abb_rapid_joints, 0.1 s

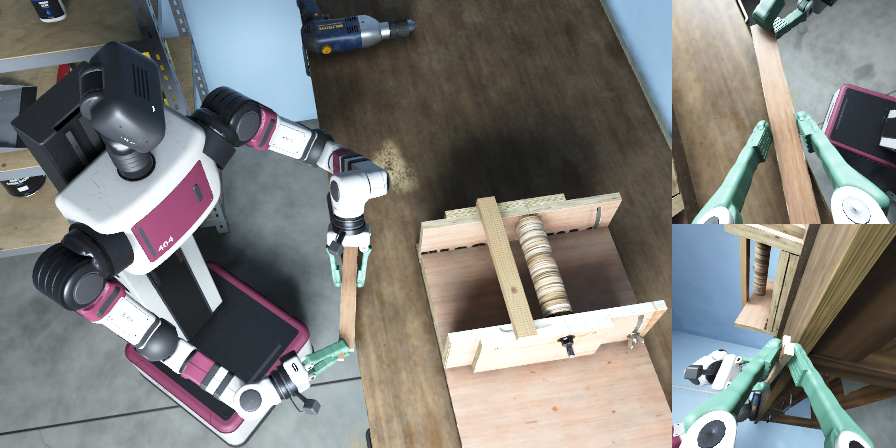R joints 9 -7 69 -91 63 -14, 455 38 17, 38 93 0, 0 0 -100, 8. L joints 8 34 120 -121 93 151, 378 171 31, 30 -45 -84, -83 -56 0, 31. Torso joints 660. Camera 814 -344 1407, -34 38 -86, 80 60 -5
T_ROB_R: MoveAbsJ [8.8,-7.2,69.2,-91.1,63.1,-13.5], vmax, fine, tool0;
T_ROB_R: g_MoveTo 7.7;
T_ROB_L: MoveAbsJ [8.3,34.5,119.6,-120.8,93.4,151.1], vmax, fine, tool0;
T_ROB_L: g_MoveTo 30.7;
Set_torso [659.7];

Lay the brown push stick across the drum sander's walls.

T_ROB_R: MoveAbsJ [11.0,-7.4,74.9,-94.9,62.5,-4.9], vmax, fine, tool0;
T_ROB_R: g_MoveTo 0.0;
T_ROB_L: MoveAbsJ [15.0,38.7,119.4,-115.9,96.5,156.3], vmax, fine, tool0;
T_ROB_L: g_MoveTo 21.4;
